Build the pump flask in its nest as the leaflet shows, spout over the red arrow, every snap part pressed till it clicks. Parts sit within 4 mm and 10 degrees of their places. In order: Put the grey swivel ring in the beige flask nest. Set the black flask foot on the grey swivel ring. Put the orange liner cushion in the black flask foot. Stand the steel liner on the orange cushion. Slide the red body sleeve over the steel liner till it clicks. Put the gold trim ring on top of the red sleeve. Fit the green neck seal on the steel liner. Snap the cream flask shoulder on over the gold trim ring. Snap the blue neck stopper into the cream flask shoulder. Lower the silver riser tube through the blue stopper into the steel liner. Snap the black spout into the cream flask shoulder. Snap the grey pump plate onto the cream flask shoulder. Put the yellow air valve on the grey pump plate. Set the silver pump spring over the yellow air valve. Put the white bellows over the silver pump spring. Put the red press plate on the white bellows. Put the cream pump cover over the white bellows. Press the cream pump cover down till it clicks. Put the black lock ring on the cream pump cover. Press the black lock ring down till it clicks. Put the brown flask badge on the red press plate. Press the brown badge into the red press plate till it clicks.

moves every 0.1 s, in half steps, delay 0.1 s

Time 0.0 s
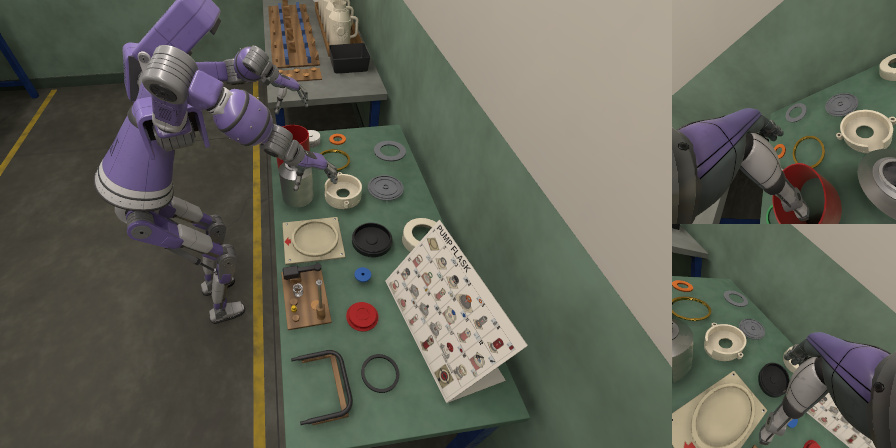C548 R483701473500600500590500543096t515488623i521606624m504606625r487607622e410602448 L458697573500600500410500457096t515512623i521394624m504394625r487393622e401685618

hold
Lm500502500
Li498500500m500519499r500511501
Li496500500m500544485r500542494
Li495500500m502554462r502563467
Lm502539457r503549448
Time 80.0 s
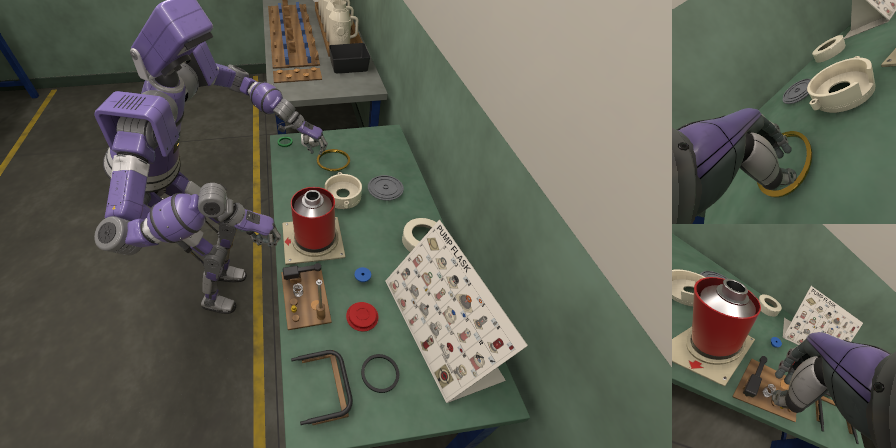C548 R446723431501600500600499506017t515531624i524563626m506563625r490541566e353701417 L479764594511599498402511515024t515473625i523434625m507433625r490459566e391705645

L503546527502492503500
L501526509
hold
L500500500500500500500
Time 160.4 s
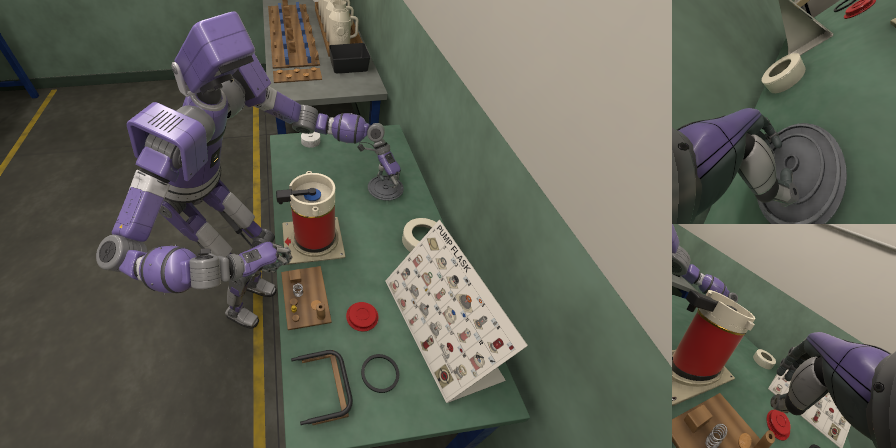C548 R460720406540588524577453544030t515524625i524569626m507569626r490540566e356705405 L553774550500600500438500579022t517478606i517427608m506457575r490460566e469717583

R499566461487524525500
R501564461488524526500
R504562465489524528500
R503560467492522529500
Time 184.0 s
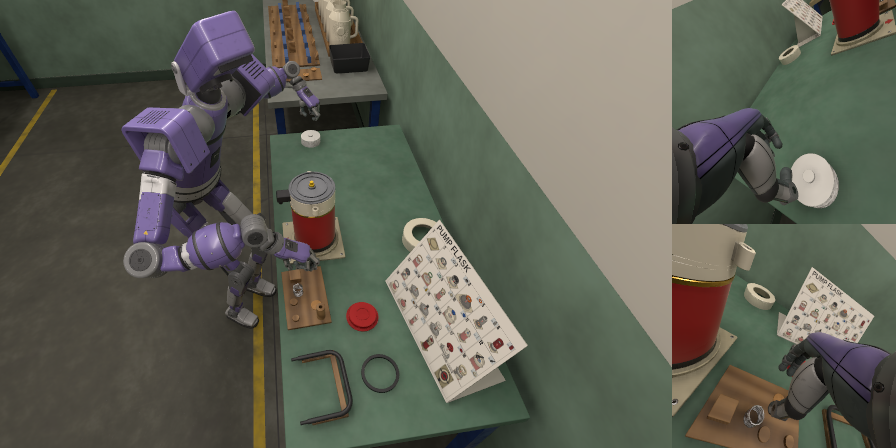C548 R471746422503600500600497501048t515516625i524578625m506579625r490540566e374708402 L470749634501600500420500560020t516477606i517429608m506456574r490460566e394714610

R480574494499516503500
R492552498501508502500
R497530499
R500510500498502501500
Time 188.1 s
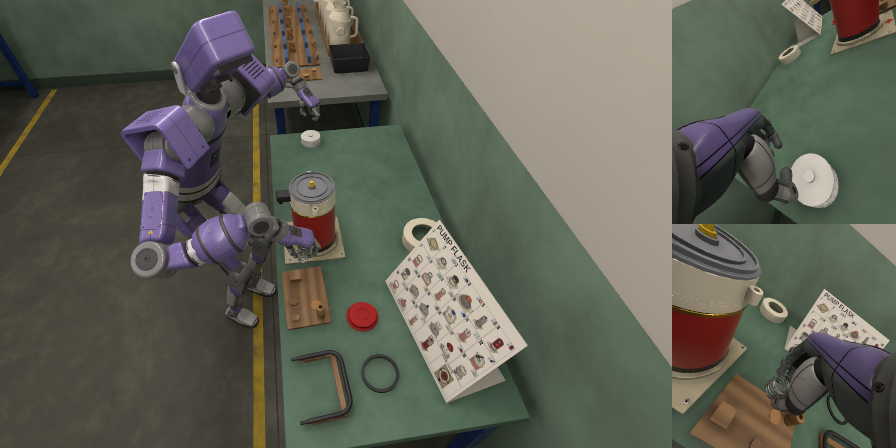C548 R475730428501600500597499523028t515525624i524568625m506568625r490543556e384703399 L470749634500600500420500560020t516477606i517429608m506456574r490460566e394714611

R518410555500478500500
R516416563500478500500
R514422567501478502500
R514428574501480502500
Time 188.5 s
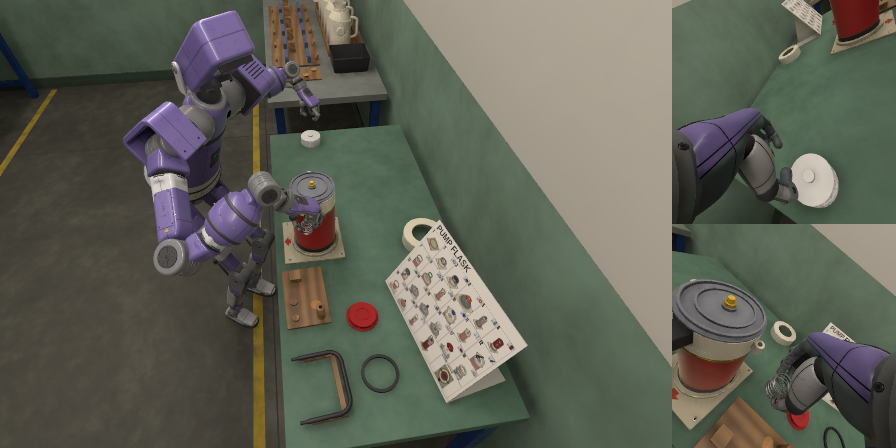C548 R479709442500600499591500542028t515525624i524568625m506568625r490543556e405699400 L470749634500600500420500560020t516477606i517429608m506456574r490460566e394714611

R513436584502482499500
R509448589502484499500
R506458596500484500500
R504478599500484500500
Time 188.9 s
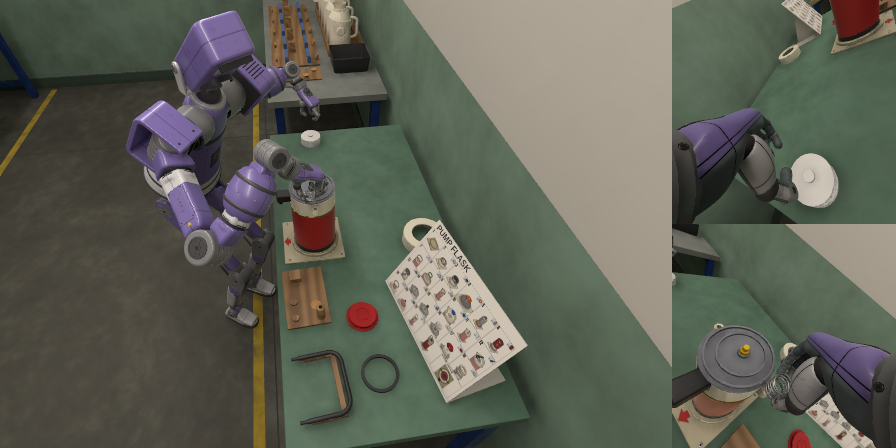C548 R481697458500600500585500553028t515525624i524568625m506568625r490543556e420695404 L470749634500600500420500560020t516477606i517429608m506456574r490460566e394714611

R502498596503486501500
R499520569503490501500
R501532535
R500526514500498500500
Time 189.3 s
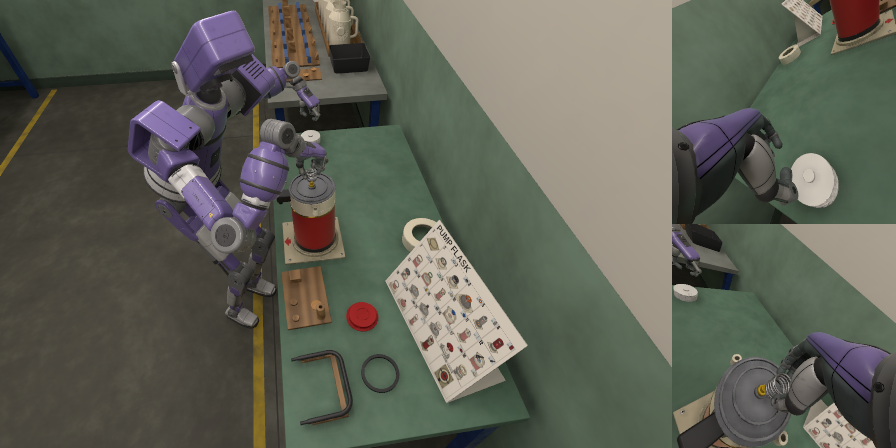C548 R481697478499600500579500561028t515525624i524568625m506568625r490543556e432696414 L470749634500600500420500560020t516477606i517429608m506456574r490460566e394714611

hold
hold
hold
hold
R499502498
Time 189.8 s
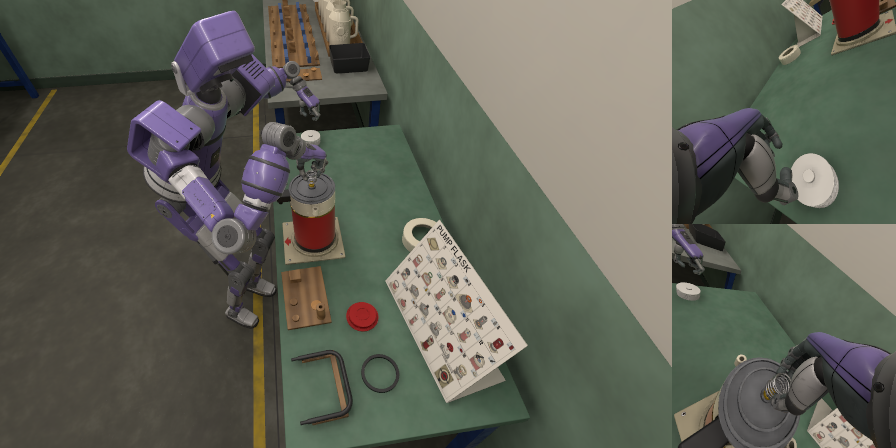C548 R481699479500600500579500561028t515525624i524568625m506568625r490543556e432697414 L470749634500600500420500560020t516477606i517429608m506456574r490460566e394714610

R499508498
R500510500
R500512500
R499512498
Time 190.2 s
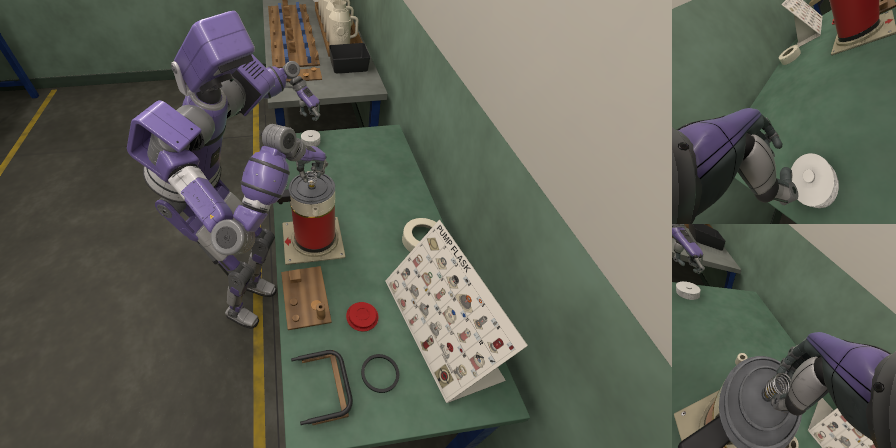C548 R481700479500600500579500561028t515525624i524568625m506568625r490543556e431698414 L470749634500600500420500560020t516477606i517429608m506456574r490460566e394714610

R499510498t502509498i499495499m500496498
R500510500
R500512500
R500512500502500499500
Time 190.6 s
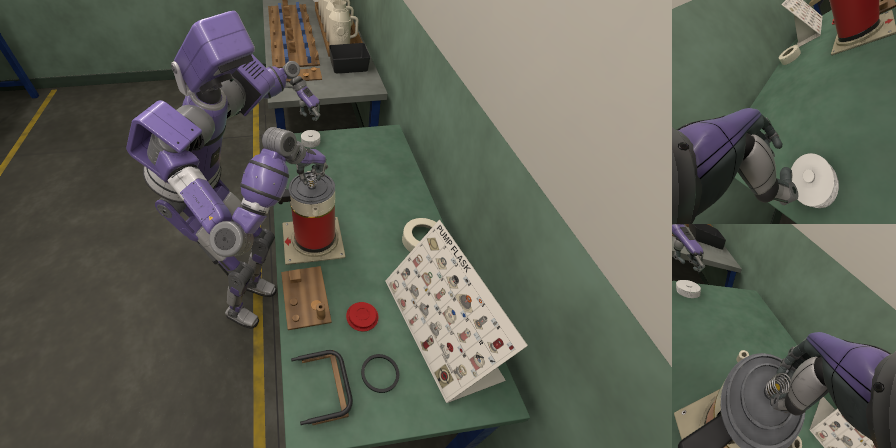C548 R480703479500600500579500561028t516525624i523569625m506567625r490543556e430699414 L470749634500600500420500560020t516477606i517429608m506456574r490460566e394714610

R500510500
R499510498
R498512501
R498508501
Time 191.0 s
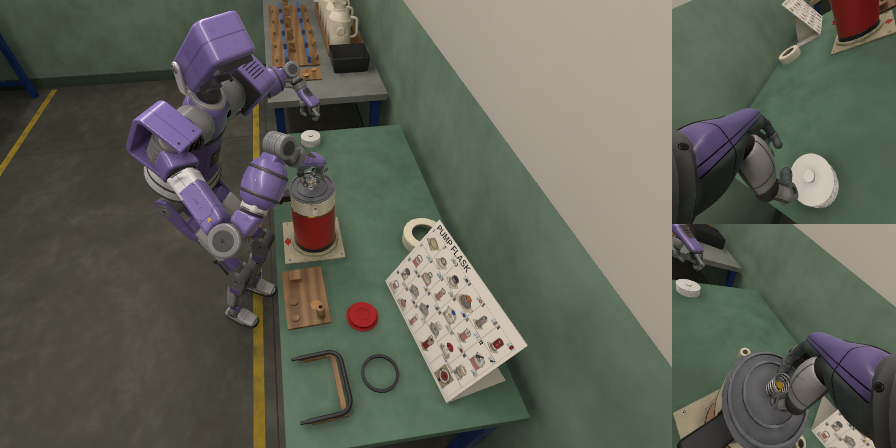C548 R480705479500600501579500561028t516525624i523569625m506567625r490543556e428701413 L470749634500600500420500560020t516477606i517429608m506456574r490460566e394714610

R500504500
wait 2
Rt500507499i500496500m500497500
R500502500t500502500i500499500m500499500
R500500500t500499500i500501500m500501500
Rt500499500
R500500500t500498500i500502500m500502500
R500498500t500498500i500503500m500503500
Rt500495500i500505500m500505500r500499502
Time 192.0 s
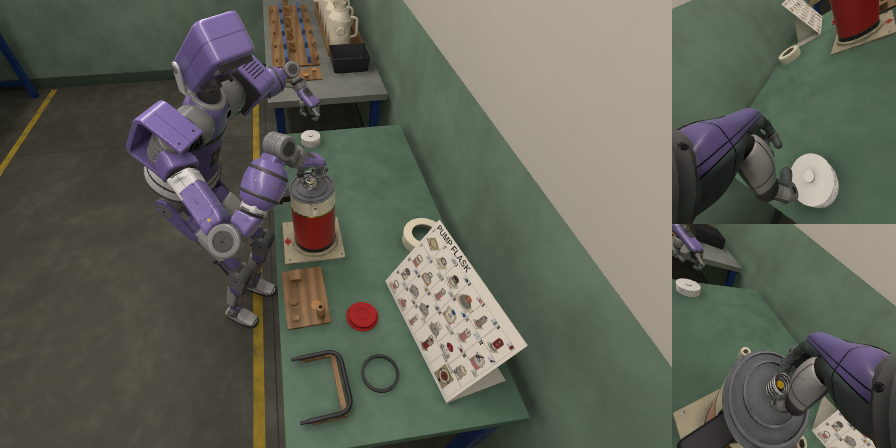C548 R480706479500600501579500561031t516523625i524570626m506569625r490543556e428701413 L470749634500600500420500560020t516477606i517429608m506456574r490460566e394714610

Rm500505500r500499505
Rr500499505
Rr500499506
Rr500499505
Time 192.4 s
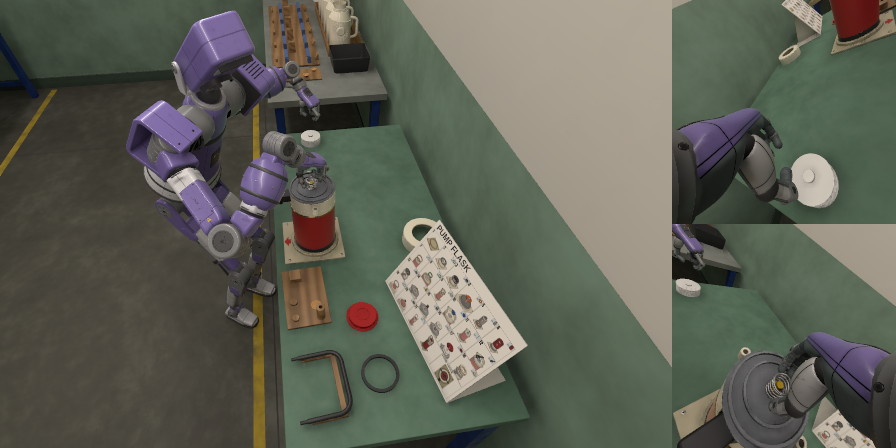C548 R480705479500600501579500561041t516519625i524575626m506575625r490542560e428701413 L470749634500600500420500560020t516477606i517429608m506456574r490460566e394714610

Rt499500500r500499504 Lt501502504i499496506m500500505
Lt501511514i500486515m499498521
Lt500522517i501474516m498478542
Lt499529511i504473508m500445543
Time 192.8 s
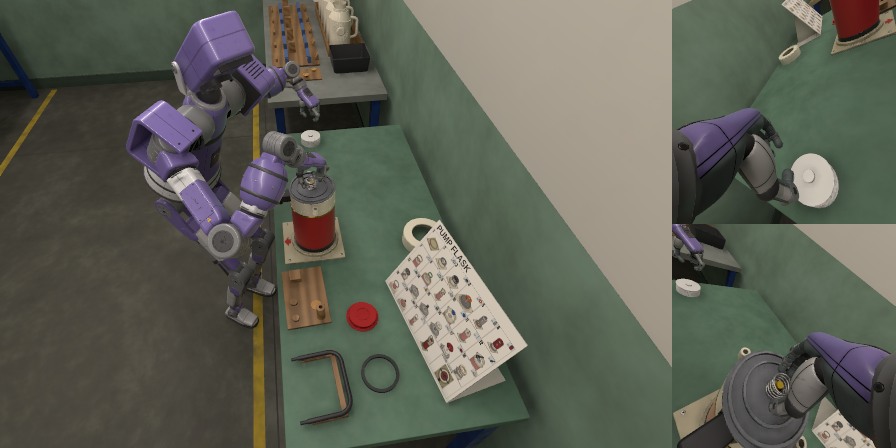C548 R480705479500600501579500561042t515518625i524575626m506575625r490540566e428701413 L470749634500600500420500560026t517481612i516422616m506457582r490460566e394714610

Lt501524503i505485502m501448527
Lt499513499i505496500m502465508
Lt498505499i504497500m501483500
hold
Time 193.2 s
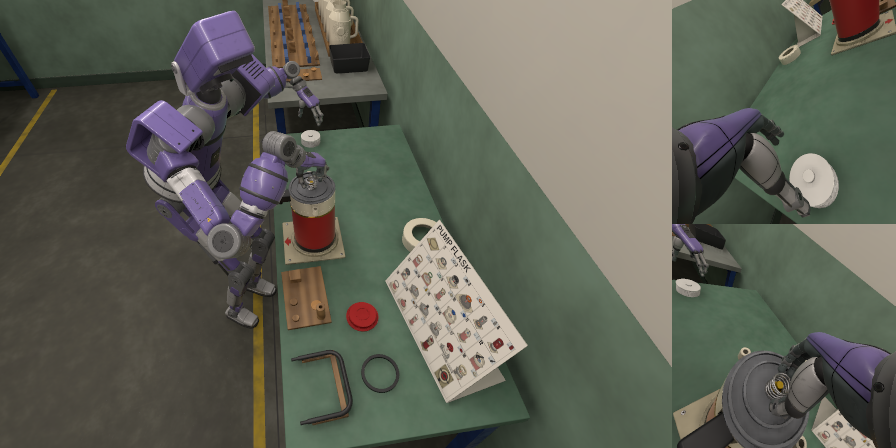C548 R480705479500600501579500561042t515518625i524575626m506575625r490540566e428701413 L470749634500600500420500560096t517511623i522397625m506402626r490460566e394714610

Lm500496499
R500484500 L500512500
R500464500t500499500i500501500m500502501 L500530500
R509454485500508500500t500493500i500507500m500507501 L500546500
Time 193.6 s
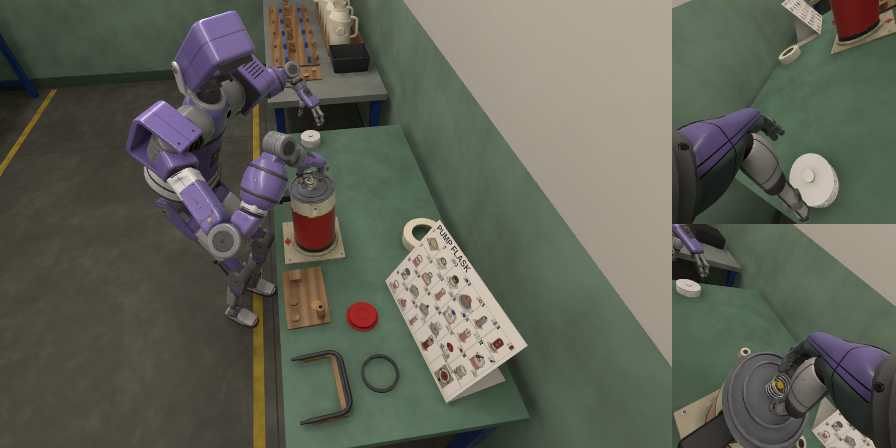C548 R480704479500600501579499561042t515518625i524575626m506575625r490540566e428700413 L470750634500600500420500560096t515513623i524394624m506394625r490460566e394714610

R520458464500520500500t500487500i500512500m500512500 L503556501
R532484439500528500500t500484500i500516500m500516500 L502552499501500502500
R544516420500534500500t500483500i500517500m500517500 L500540500
R546538412500538500500t500483499i500517499m500517500 L500522500500500500500
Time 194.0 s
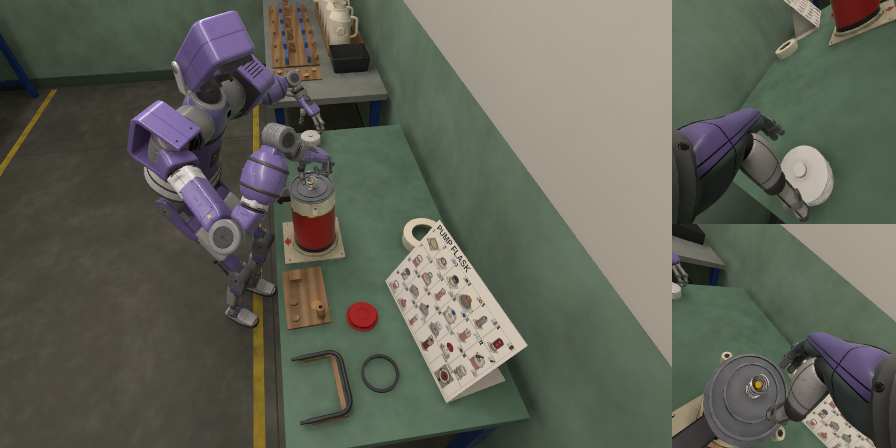C548 R485697472500600501586499551066t515507625i524588626m506587626r490540566e430695411 L470761634500600500420500560096t515513623i524394624m506394625r490460566e395717608

R542548414500538500500t500488499m500512500 L500508500
R542554417497536499500i500505499
R542558417497536499500
R541560419499538498500
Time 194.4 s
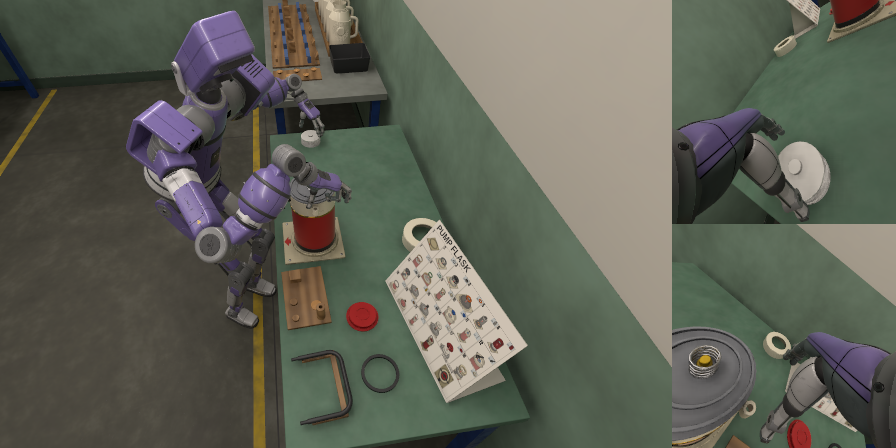C548 R495706453500600501597500525096t515489624i524605625m507605626r490540566e422698407 L470764634500600500420500560096t515513623i524394624m506394625r490460566e395717607

R538564419499540498500
R538564422499538498500
R538566422499536498500
R536568423498536501500
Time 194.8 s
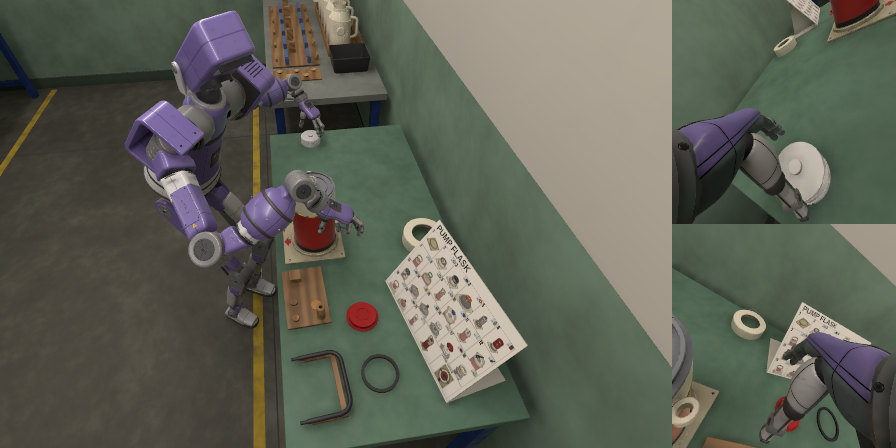C548 R504720435500600501600500497096t515489623i524605625m507605626r490540566e417702407 L470764634500600500420500560096t515513623i524394624m506394625r490460566e395717607

R536570423498538501500
R536570425499538498500
R536574425499538498500
R534574426497538499500
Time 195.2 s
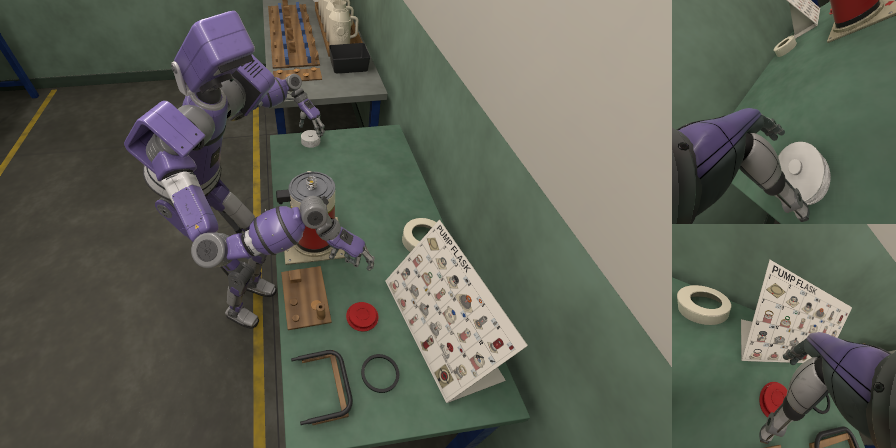C548 R512734418499600501595501469096t515489623i524605625m507605626r490540566e418706410 L470764634500600500420500560096t515513623i524394624m506394625r490460566e395717607

R533572429497538499500
R528564440499532498500
R522550456499524498500
R512528474497514499500
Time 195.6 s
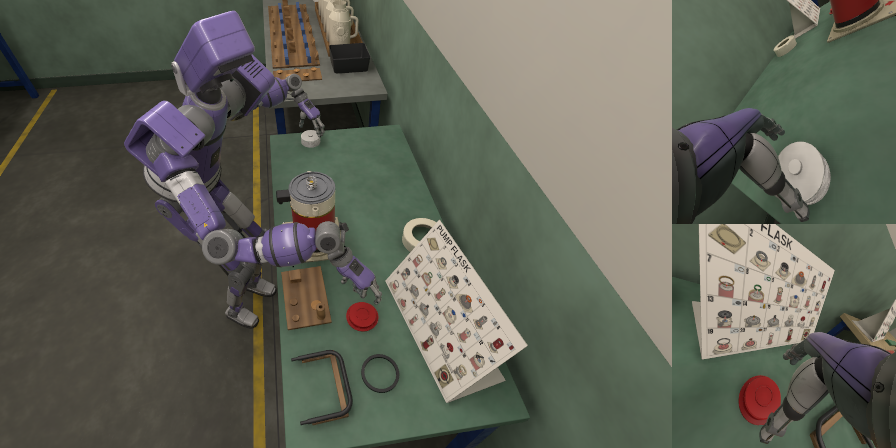C548 R519750403499600501584501445096t515489623i524605625m507605626r490540566e423708415 L470764634500600500420500560096t515513623i524394624m506394625r490460566e395717607

R506510491
hold
hold
hold
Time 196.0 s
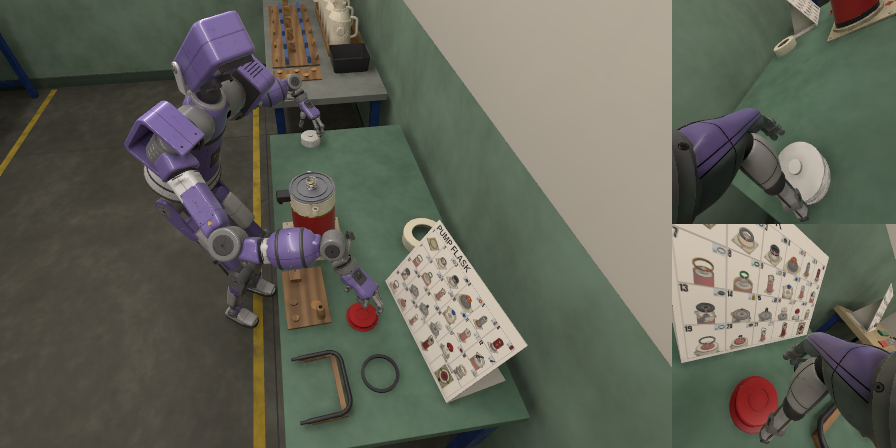C548 R520753400499600500580500440096t515489623i524605625m507605626r490540566e425708417 L470764634500600500420500560096t515513623i524394624m506394625r490460566e395717607

hold
L497514499
L496528498
L497536499499498498500
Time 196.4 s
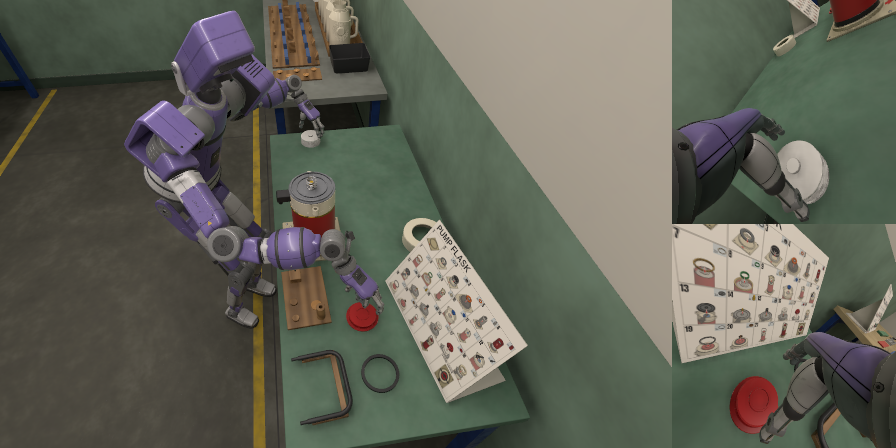C548 R520753400499600499580500440096t515489623i524605625m507605626r490540566e425708417 L470766634500600500420500560096t515513623i524394624m506394625r490460566e395718607

L500534500
L500520500500500500500
L500506500
hold
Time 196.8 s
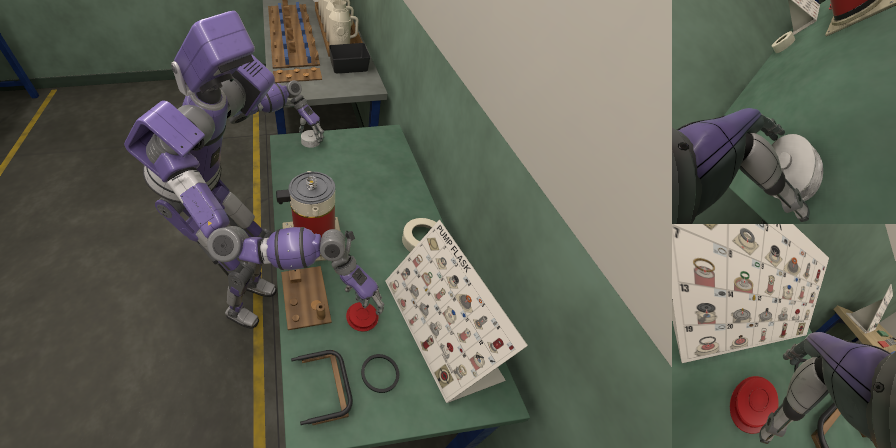C548 R520753400499600499580500440096t515489623i524605625m507605626r490540566e425708417 L470771633500600500420500560096t515513623i524394624m506394625r490460566e396719605

Lt500497501i500507501m500503500
Lt500495501i500509501m500505500
Lt500496501i500508501m500505500
Lt500495501i500506500m500505500
Lt500494500i500506500m500505500
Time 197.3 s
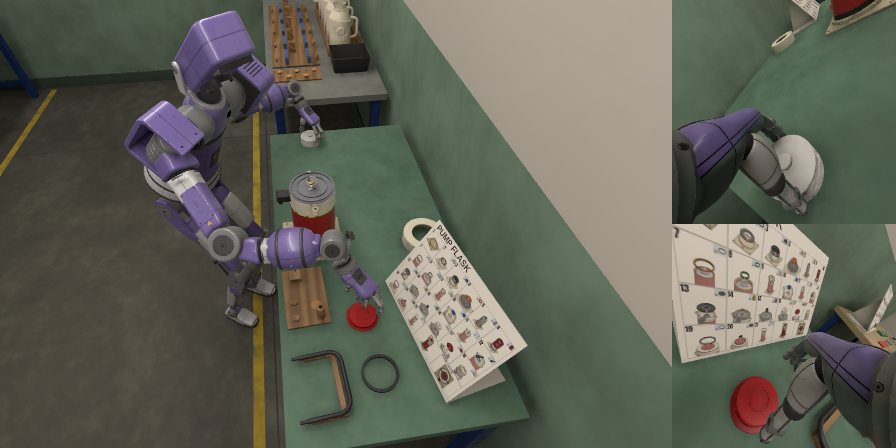C548 R520753400499600499580500440096t515489623i524605625m507605626r490540566e425708417 L470771633500600500420500560092t515508624i524403625m506399625r490460566e396719605

Lt500499500i499500500m500505500
Li500499500m500505500
Lm500505500
Lt500493502i500504501m500501500
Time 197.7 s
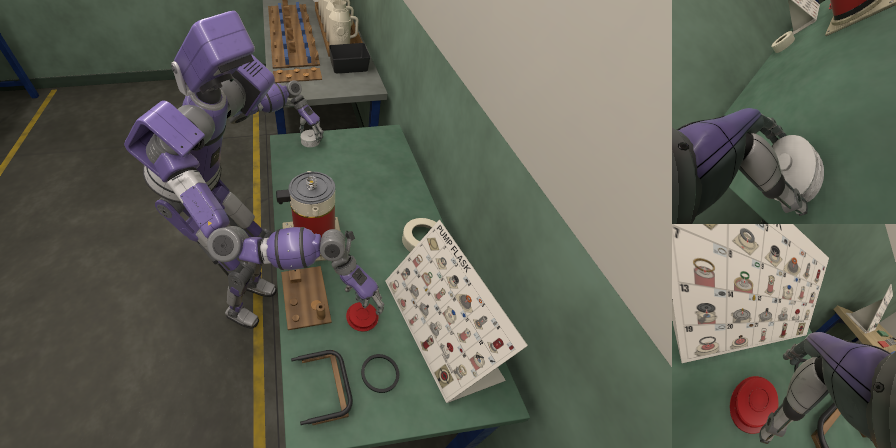C548 R520753400500600499580500440096t515489623i524605625m507605626r490540566e425708417 L470771633500600500420500560089t515508624i524403625m506404625r490460566e396719605

Lt500486502i500507501m500502500r500500498
Lt500481502i499509501m500505500r500500497
Lt500482502m500507500r500500497
Lt500484502i499510501m500508500r500500497
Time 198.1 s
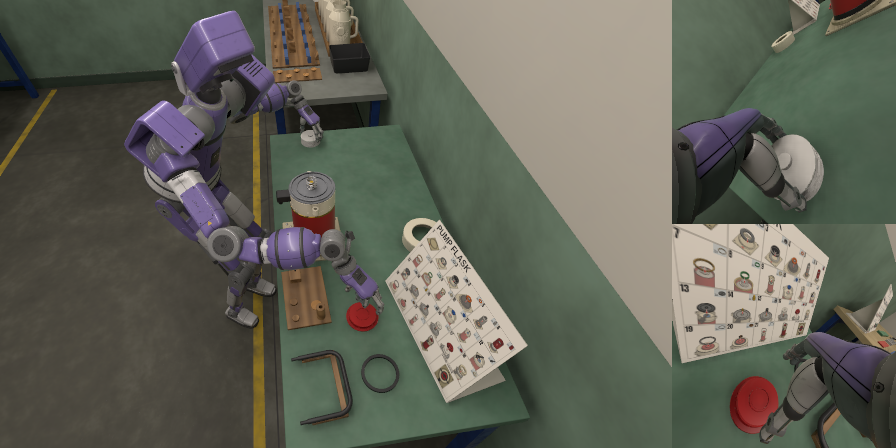C548 R520753400499600499580500440096t515489623i524605625m507605626r490540566e425708417 L470771633500600500420500560086t515505624i524404625m506404625r490460563e396719605

L502496499t501484502r500500497
L506480491500502500500r500500497
L513462480500506500500
L530452455500514500500r500499497
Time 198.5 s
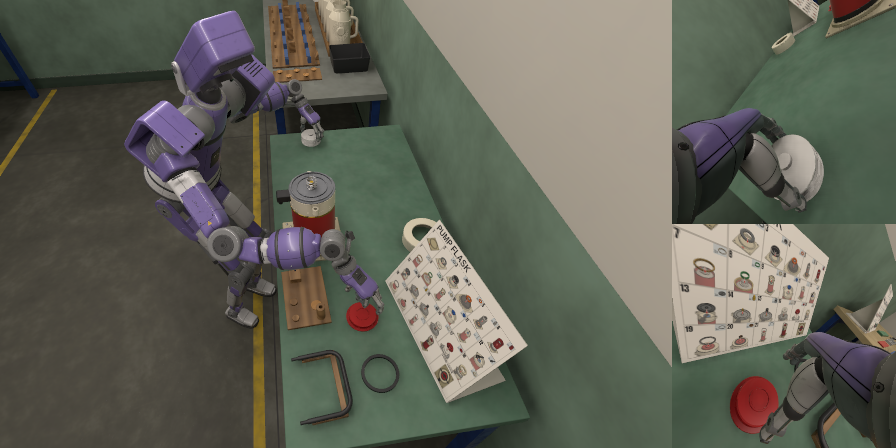C548 R520753400499600499580500440096t515489623i524605625m507605626r490540566e425708417 L471768632500600500421500561086t515505624i524404625m506404625r490460560e396719606

L544450432500520500500
L548452420500520500500
L550450414498520501500r500499499
L549450412498520501500e540504508
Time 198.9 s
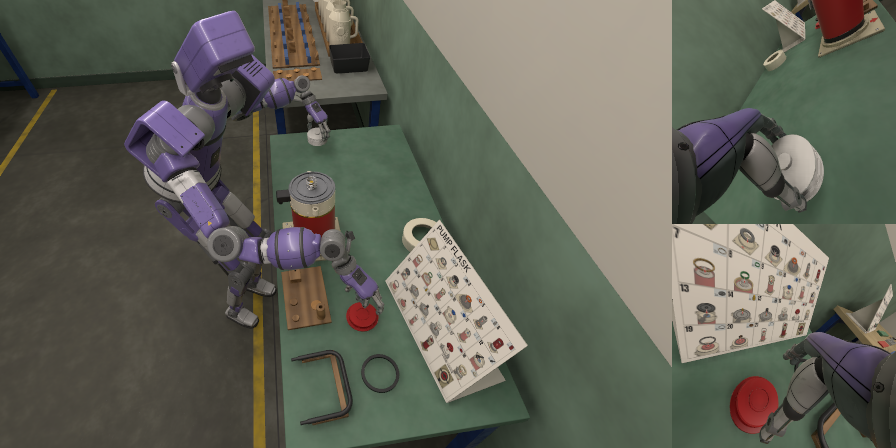C548 R520753400499600499580500440096t515489623i524605625m507605626r490540566e425708417 L480758617500600500430500571086t515505624i524404625m506404625r490459557e399718608

L545452410500520500500
L542450409499520498500r500499499
L538450410497520499500
L536448408498518501500
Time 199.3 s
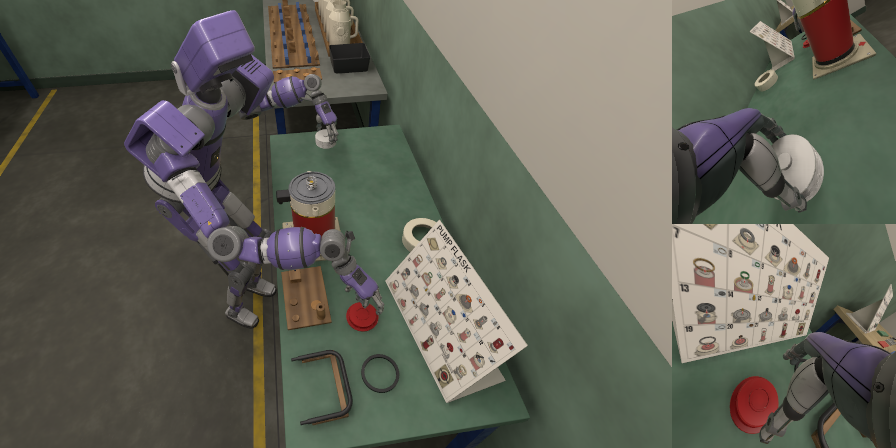C548 R520753400499600499580500440096t515489623i524605625m507605626r490540566e425708417 L490747598500600500442500581086t515505624i524404625m506404625r490457556e408718610

L532450409500516500500
L528450406499516498500
L525448406497516499500
L524448407497516499500
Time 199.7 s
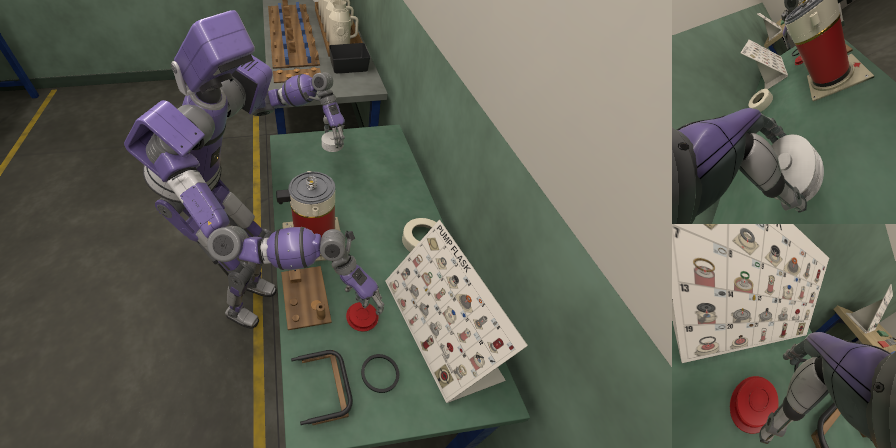C548 R520753400499600499580500440096t515489623i524605625m507605626r490540566e425708417 L497736577500600501452499588086t515505624i524404625m506404625r490457556e421716613

L521448406497514499500e582482498
L516446402497514499500e586480493
L513446402499514498500e587472492
L509446402499512498500e587468485
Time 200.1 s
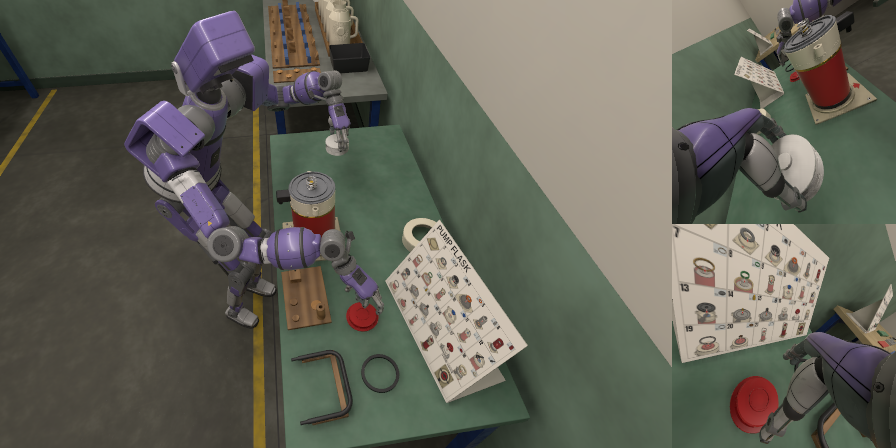C548 R520753400499600499580500440096t515489623i524605625m507605626r490540566e425708417 L502724557500600501462499593086t515505624i524404625m506404625r490457556e439712614

L504446402497512499500e588470475
L500446403497512499500e586476460
L497446402497512499500e587484443
L493446403497510499500e583490429
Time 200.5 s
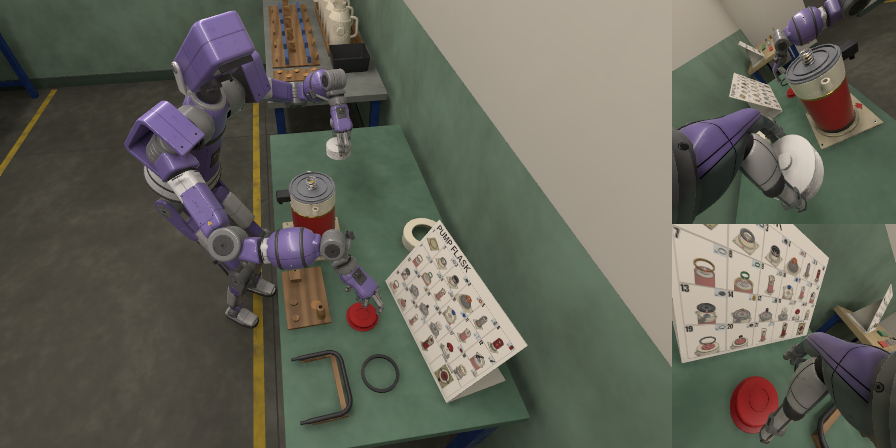C548 R520753400500600499580500440096t515489623i524605625m507605626r490540566e425708417 L503712536500600501471499596086t515505624i524404625m506404625r490457556e459705609

L487448402497510502500e578492417
L482446400497510499500e574490408
L475448405497508499500e565484409
L468450404497508499500e559464422
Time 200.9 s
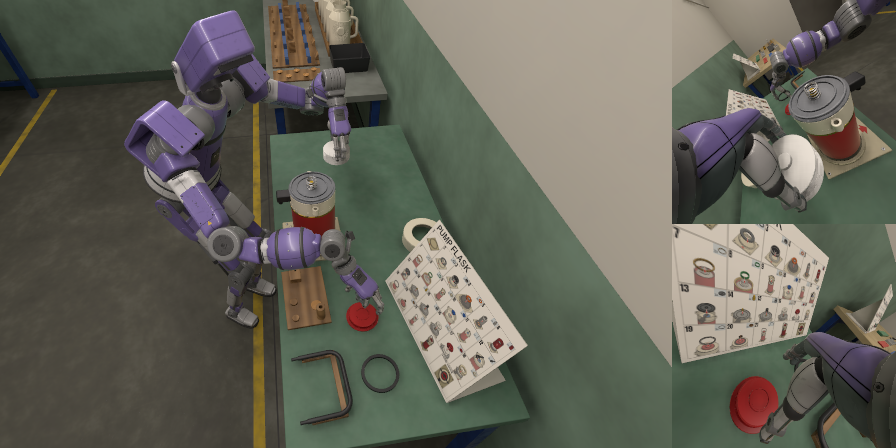C548 R520753400499600499580500440096t515489623i524605625m507605626r490540566e425708417 L500701514500600501478499598086t515505624i524404625m506404625r490457556e476702592

L463452405498508501500e553456424
L457458409498506501500e545452426
L449462409498506501500e537458420
L441474414
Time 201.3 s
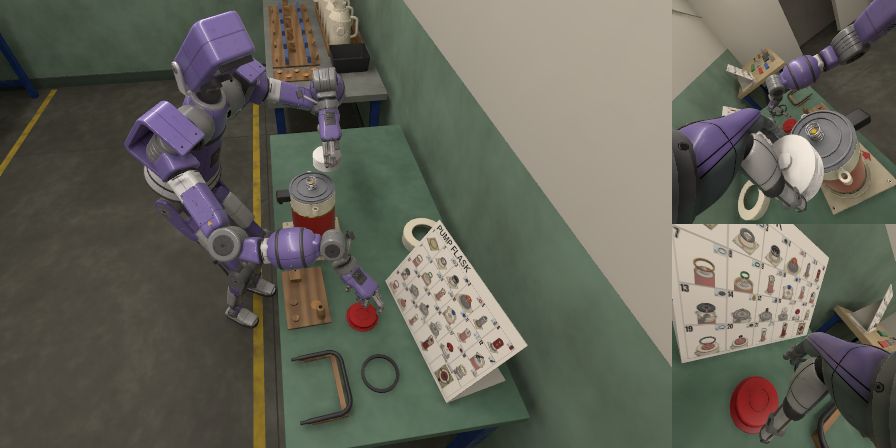C548 R520753400499600499580500440096t515489623i524605625m507605626r490540566e425708417 L491691494500600501483499599086t515505624i524404625m506404625r490457556e489693574

L438488421497504499500
L452514447
L473534472
L489528490498502501500
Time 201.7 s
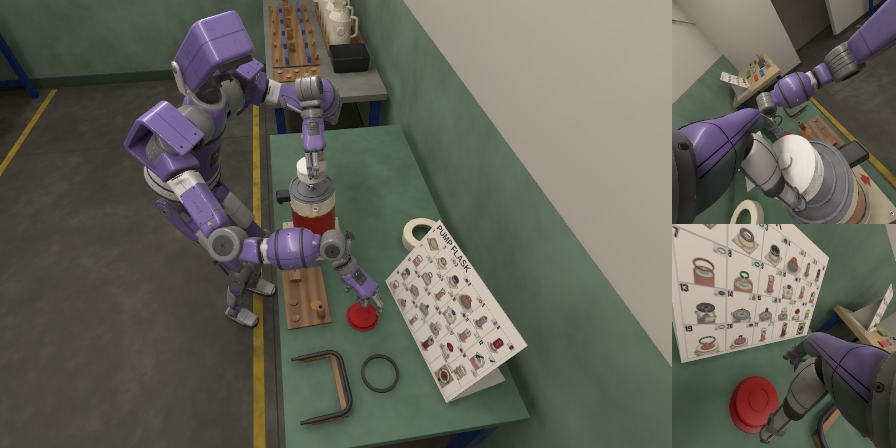C548 R520753400499600499580500440096t515489623i524605625m507605626r490540566e425708417 L480692479500600500486500599086t515505624i524404625m506404625r490457556e492692558

L497510499
hold
L500500500
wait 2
L500502500
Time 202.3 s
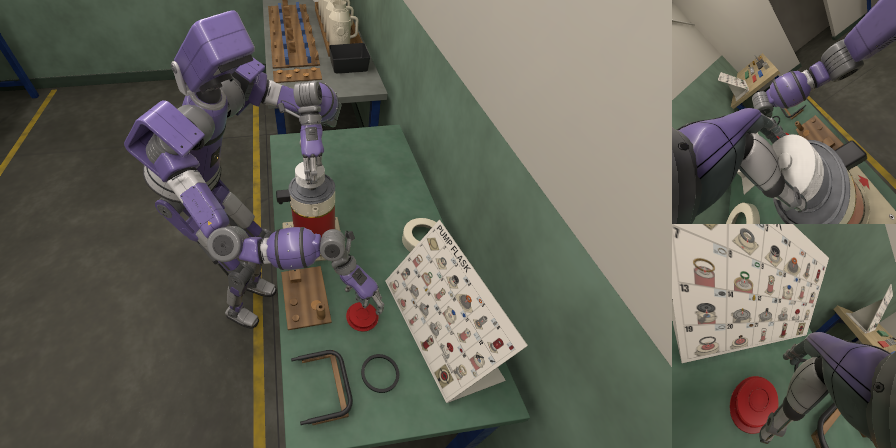C548 R520753400500600499580500440096t515489623i524605625m507605626r490540566e425708417 L479694479500600500486500599086t515505624i524404625m506404625r490457556e491693558

L501506502
L503510501
L503510501
L502510499
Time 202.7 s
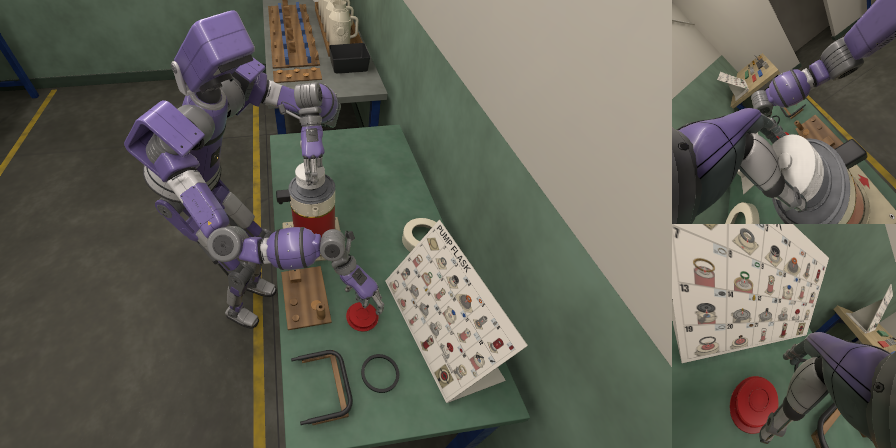C548 R520753400500600499580500440096t515489623i524605625m507605626r490540566e425708417 L480695479500600500486500599086t515505624i524404625m506404625r490457556e491694559

L500510500
L501510502
L501510502
L501512502
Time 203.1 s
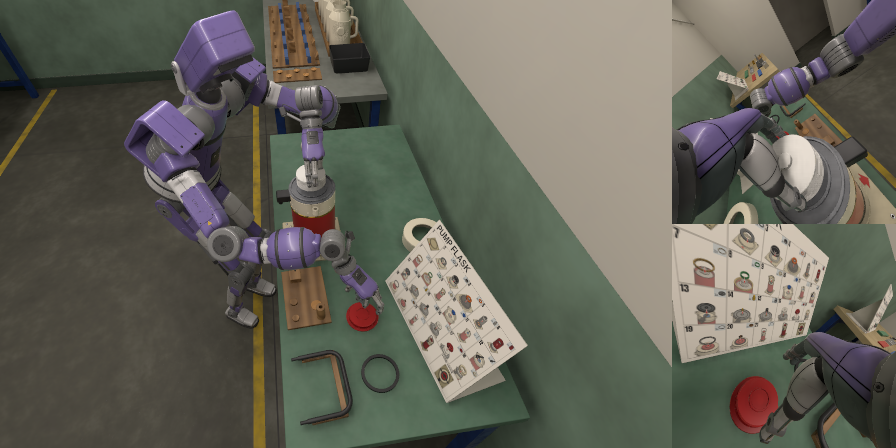C548 R520753400500600499580500440096t515489623i524605625m507605626r490540566e425708417 L480697479500600500486500599086t515505624i524404625m506404625r490457556e490695560

L500510500
L500510500
L503510501t501485502
L503510501
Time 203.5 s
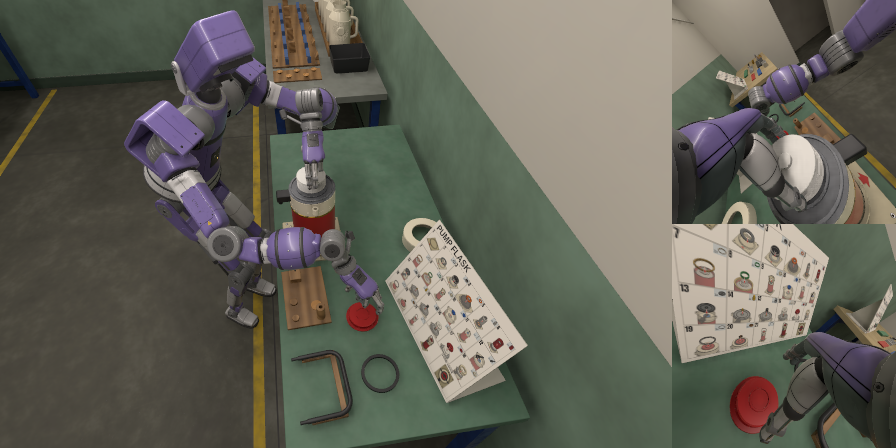C548 R520753400500600499580500440096t515489623i524605625m507605626r490540566e425708417 L480700479500600500486500599086t515505624i524404625m506404625r490457556e490696561

L500510500
L500510500
L500510500
L500510500
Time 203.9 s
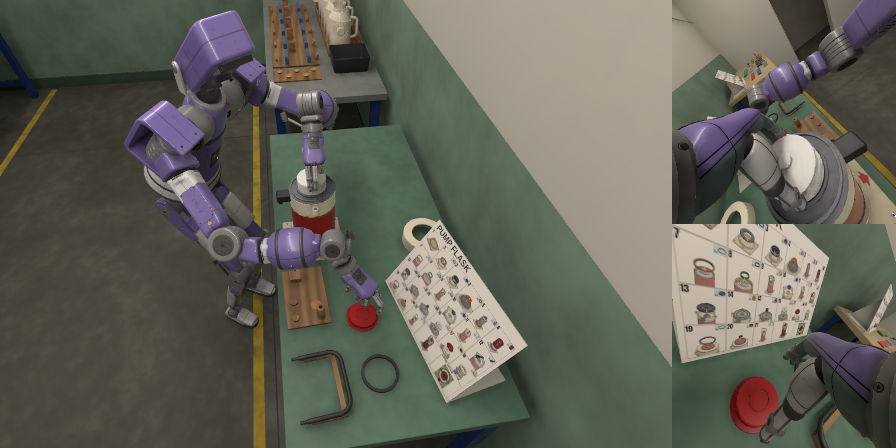C548 R520753400500600499580500440096t515489623i524605625m507605626r490540566e425708417 L480702479500600500486500599086t515505624i524405625m506404625r490457556e489698562

L500510500
L500508500
hold
hold
Lt500492501i500505500m500504500
